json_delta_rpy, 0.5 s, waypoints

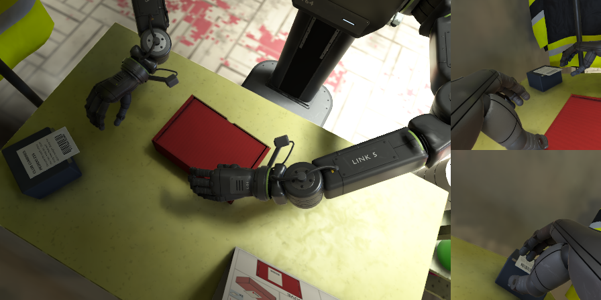R 653 -296 113, 68 6 -73, 72 -25 65, 30, tips 13 18 105, 18 60 106, 4 61 105, -10 61 102, -23 63 92. L 635 -49 135, -11 -62 -78, -71 60 -37, 52, tips 13 -6 104, 18 -72 105, 3 -71 106, -10 -73 102, -23 -74 92. Base. Camera 786 30 730, -33 -11 -94, -51 86 8

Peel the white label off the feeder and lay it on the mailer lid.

{"right": {"position": {"x": 49.4, "y": -55.2, "z": -32.7}, "rotation": {"roll": -0.8, "pitch": -9.6, "yaw": -2.8}, "grip": 0.36, "thumb": {"thumb_x": -0.3, "thumb_y": 0.1, "thumb_z": 0.5}, "index": {"index_x": 0.0, "index_y": 0.2, "index_z": 0.0}, "middle": {"middle_x": 0.0, "middle_y": -0.1, "middle_z": 0.0}, "ring": {"ring_x": 0.0, "ring_y": -0.1, "ring_z": 0.0}, "little": {"little_x": -0.1, "little_y": -0.2, "little_z": 0.0}}, "left": {"position": {"x": 0.3, "y": -0.1, "z": -0.1}, "thumb": {"thumb_x": 0.0, "thumb_y": 0.1, "thumb_z": 0.0}, "middle": {"middle_x": 0.0, "middle_y": -0.2, "middle_z": 0.0}, "ring": {"ring_x": 0.1, "ring_y": 0.6, "ring_z": 0.0}, "little": {"little_x": 0.2, "little_y": 0.3, "little_z": -0.1}}, "base": {"forward": 0.0, "left": -0.2, "turn_left": 0.0}}
